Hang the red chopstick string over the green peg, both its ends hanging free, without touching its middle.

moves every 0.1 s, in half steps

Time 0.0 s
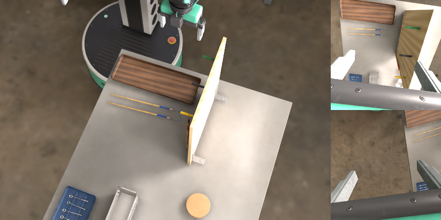C567 R397811481500600500591500459110e330771544 L502806442500600499591500459110e556773517

R500498504 L500498504
R500504504 L500502504
R499516503e503518497 L499514503e496516495
R497530503e503536497 L499530503e496532495
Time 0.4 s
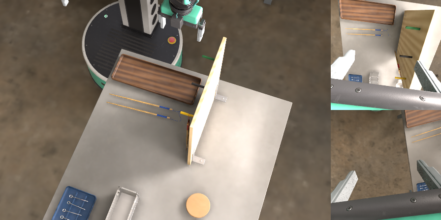C567 R397813481500600500591500459110e330772544 L502808442500600499591500459110e556775516

R497544503e500548496 L497544503e499544496
R499550503e498548494 L497550503e500546496
R500546504e500546496 L500546504e499544496
R500542504e501546497 L500542504e497542497
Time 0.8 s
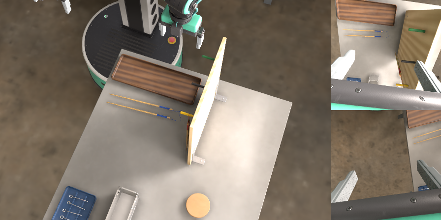C567 R397823481500600500591500459110e330781544 L502819442500600499591500459110e556784516

R500540504e501544497 L500538504e497542497
R499540503e501544497 L500538504e497542497
R499540503e501544497 L499540503e497542497
R499538503e503544497 L499538503e496542495
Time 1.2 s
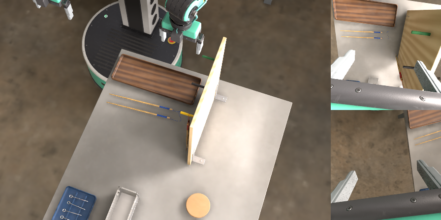C567 R397833481500600500591500459110e330791544 L502828442500600499591500459110e556793516

R500530504e504540499 L499528503e492538497
R500514504e504526500 L500512504e493522498
L498502505
hold
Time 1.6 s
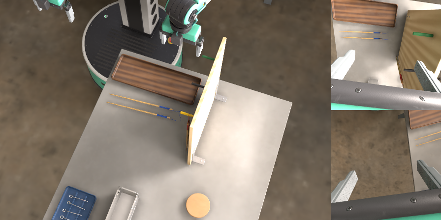C567 R397835481500600500591500459110e330796544 L502830442500600499591500459110e555798517

hold
hold
L497504497497496499500
L493510494495492498492
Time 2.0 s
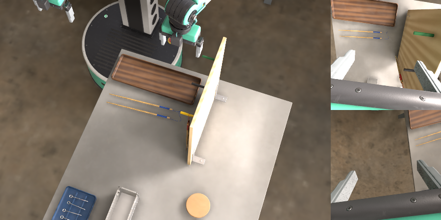C567 R397836481500600500591500459110e330796544 L502831441500600498592499461110e555798516

R497498503 L487520488492488497500
L482528481488482496485
L479538474484474493500
L477544468482470492491
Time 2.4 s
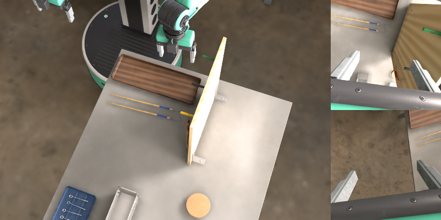C567 R397835481500600500591500459110e330796544 L498838436505599490597492476086e553797515

L476550466482468492500
L476548466480468493490
L478548466480468493500
L481546467480468493490
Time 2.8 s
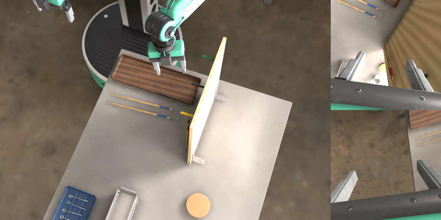C567 R397835481500600500591500459110e330796544 L493849428515597479599485501066e547793512

L483548466479468491500e469498465
L483548466479468491490e471508458
L483548466480468493500e473516453
L485544467480468493489e467512453
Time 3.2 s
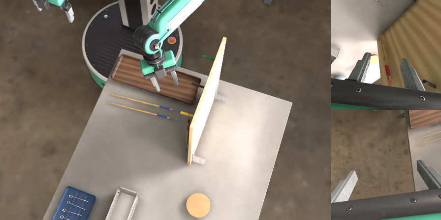C567 R397836481500600500591500459110e330796544 L490860420527592470595481527046e541793504

L488544468479468491500e468518450
L488542468477468492488e470528445
L490544469480468493500e473538442
L492544469480468493487e466532446
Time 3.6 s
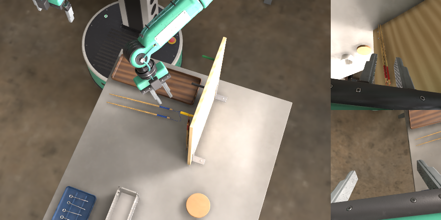C567 R397835481500600500591500459110e330796544 L488870413540585466584481551022e535799494

L495542470479468491500e465534447
L496540472479468491497e466540446
L499542470480468493500e460534451
L503542469480468493500e459534454
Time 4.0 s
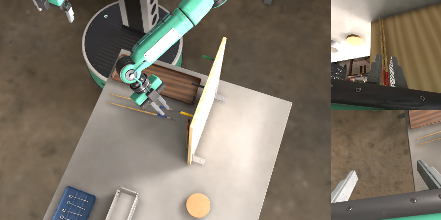C567 R397836481500600500591500459110e330796544 L487880406553577465568486572016e528806483

L508540471479468491500e461540455
L513540472479468491500e461538459
L519540471480468493500
R500498504 L523538472480470493500
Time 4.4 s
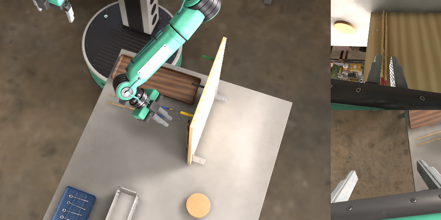C567 R397836481500600500591500459110e330796544 L491889399565569469548494588016e520813475

L531534475482474492500
L534528478487480494500
L533520485492486497500
L524512491495494498500
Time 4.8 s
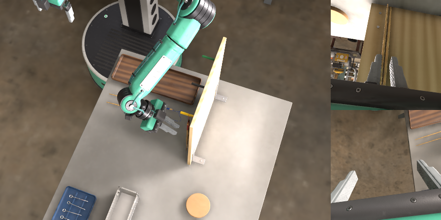C567 R397836481500600500591500459110e330796544 L497895394572564473535500594016e516817471

L514504497497498499500
hold
hold
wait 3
L498496505
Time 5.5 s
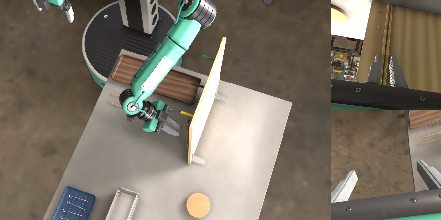C567 R397836481500600500591500459110e330796544 L499896394572564473535500594016e516818471

L498494507
hold
hold
hold
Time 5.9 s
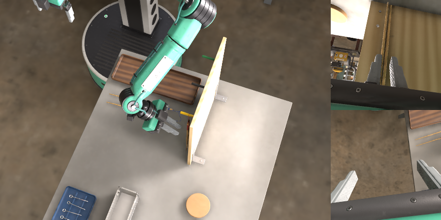C567 R397836481500600500591500459110e330796544 L498895394572564473535500594016e516818471

L504504494
L510508487
L518508485
L522504485
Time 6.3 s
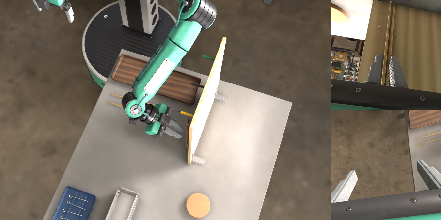C567 R397836481500600500591500459110e330796544 L501897391572564473535500594016e516819471

L524502489
L521500492
L518498495
L514496497
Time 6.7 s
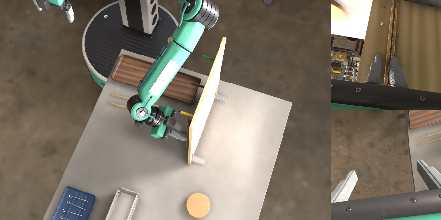C567 R397836481500600500591500459110e330796544 L506898389572564473535500594016e518821471

L508496499
hold
hold
L499498503500500500484
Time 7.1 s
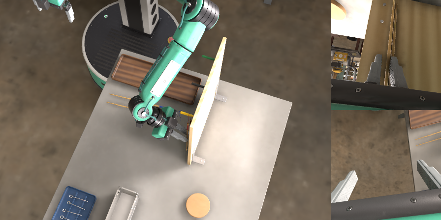C567 R397836481500600500591500459110e330796544 L507898389572564473535500594015e519821471

hold
hold
hold
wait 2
L495492498501502502500
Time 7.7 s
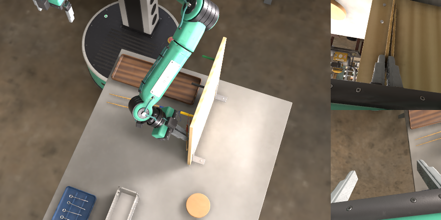C567 R397836481500600500591500459110e330796544 L506898389572564473535500594005e519821471

L487484490502502506500
L480474482504500509500
L474466476503500514500
L465456475506500521500
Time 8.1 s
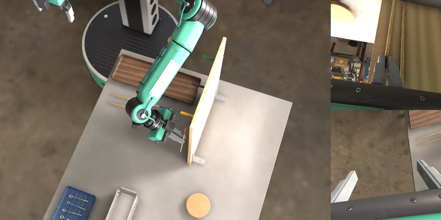C567 R397836481500600500591500459110e330796544 L502893384566571475536500593005e517820470

L458444480510500526500
L457434489511500528500
L461430500510500531500
L466426511510500532500
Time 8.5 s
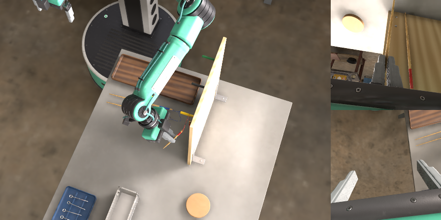C567 R397836481500600500591500459110e330796544 L494881381552583480536500593005e516818471

L470420522512500532500
L474418538511500528500
L479420551510500526500
L484430564509500522500
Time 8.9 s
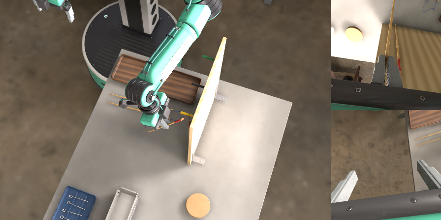C567 R397836481500600500591500459110e330796544 L489863390530594488536501593005e521813476

L488442573507500519500
L491460581506500510500
L489476582
L486488580e537498522
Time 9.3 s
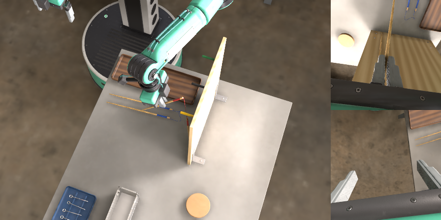C567 R397835481500600500591500459110e330796544 L487856404524597490536501593005e532809483

L485494577
L492498574
L500500571
L504500567
